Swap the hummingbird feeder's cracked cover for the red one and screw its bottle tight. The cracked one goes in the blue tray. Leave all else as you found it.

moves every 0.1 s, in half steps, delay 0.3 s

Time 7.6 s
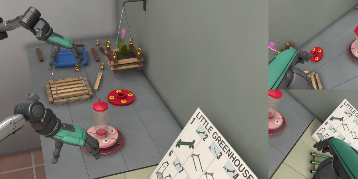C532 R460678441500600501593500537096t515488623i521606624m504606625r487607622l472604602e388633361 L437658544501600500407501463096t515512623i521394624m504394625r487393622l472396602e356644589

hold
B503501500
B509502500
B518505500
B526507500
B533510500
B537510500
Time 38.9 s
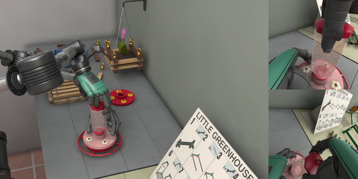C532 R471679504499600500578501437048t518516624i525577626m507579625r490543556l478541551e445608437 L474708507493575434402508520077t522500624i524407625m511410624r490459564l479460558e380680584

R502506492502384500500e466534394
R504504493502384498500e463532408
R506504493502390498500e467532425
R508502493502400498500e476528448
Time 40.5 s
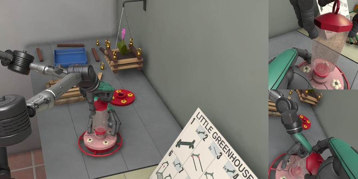C532 R471678503500600500546500589047t513516624i524577625m506581625r490543556l478541551e434617401 L474709507493575435402508520076t522499624i524407625m511408624r490459564l479460558e380680584

R510456465502510502500 L500506502t492504500m496496501
R517476432500518502500 L498496500t491504499m495496501
R522492409500524502500t505529493m500485497 L498486500t491503499m496496501
R523498401500526500500 L500478500t493502499m495497501
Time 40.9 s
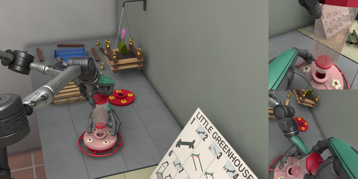C532 R471671502500600500547500588047t514516624i524577625m506580625r490543556l478541551e433616400 L474708507492575435402507520078t521499625i524406625m510408624r490459565l478461559e381679585

R521498402500526500500 L501476496510500500500t498500500m498499500
R521498402498526500500 L498484491523500499500t503499501m501501500
R521500402498526502500 L496492489533502497500
R521500402500526502500 L496496489536502495500
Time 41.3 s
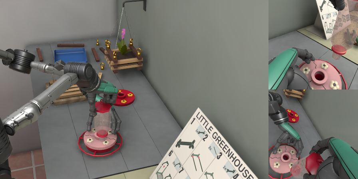C532 R475668486499600501559500580047t516516624i524577625m506580625r490543556l478541551e425622389 L474706506491576436402506520084t512503624i524405625m505403626r490459566l478461560e381679585

R519500414500524502500 L499496487538502496500
R514500434498518500500 L499496487538500496500
R510498461498510500500 L499496487538500496500
R506498483 L498498489536500495500
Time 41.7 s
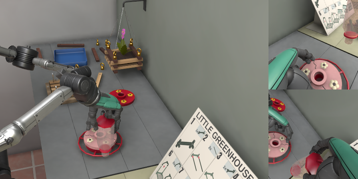C532 R480667467499600501573500568047t516516624i524577625m506580625r490543556l478541551e414630380 L474704505492587451402503521082t514502625i524405625m506404626r490459566l478461560e386674585

L498498489536502495500
L496498489536502495500
R498500502 L496498489534502495500
L498498489529500496500
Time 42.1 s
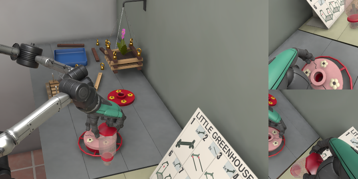C532 R482667457499600500579500561047t516516624i524577625m506580625r490543556l478541551e409634377 L474704504495597478402500522082t514502625i524405625m506404626r490459566l478461560e392669581

Rt501529493 L499500494519500498500
R500500500500502500500
hold
hold
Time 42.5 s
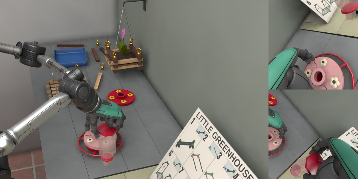C532 R482667457499600500579500562047t516516624i524577625m506580625r490543556l478541551e409634377 L473704502498600500403498522082t514502625i524405625m506404626r490459566l478461560e397665576

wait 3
R498496500
hold
R498496500
R498498500
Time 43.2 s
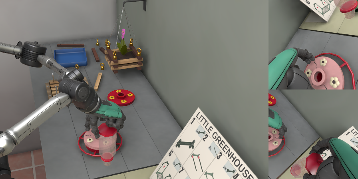C532 R482667457499600500579500561047t516516624i524577625m506580625r490543556l478541551e409634377 L473704502498600501403498522082t514502625i524405625m506404626r490459566l478461560e398664574

hold
hold
L500500500498500498500t501498500i500504501m500503500
L500504500499500496500t501497500i500506501m500505500
L498506500i500505500
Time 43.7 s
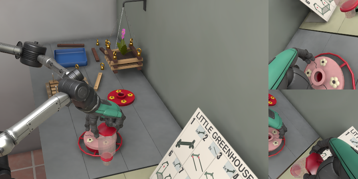C532 R482667457499600500579500561047t516516624i524577625m506580625r490543556l478541551e409634377 L473704502498600501403498522082t514502625i524405625m506404626r490459566l478461560e398664575

L498508500t500497500m500505500
L500510500t500497500i500503500m500505500e499498504
L500510502t500497500i500504500m500505500
L500508502t500497500i500504500m500505500
